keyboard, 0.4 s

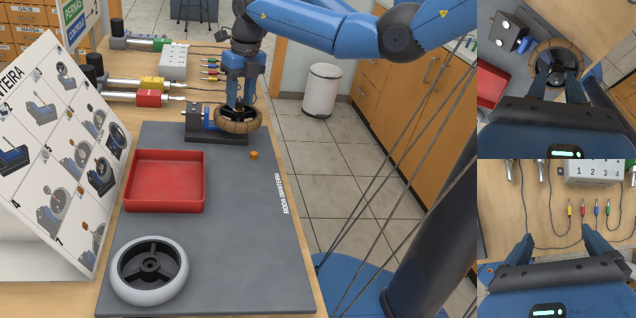R 43 369 1090, -42 89 18, -19 -28 94, 94. L 43 415 821, 0 100 0, 86 0 50, 38. Camera 532, 6 59 81, 100 -10 0

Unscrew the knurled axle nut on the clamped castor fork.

L> a1 f1 s1 e51
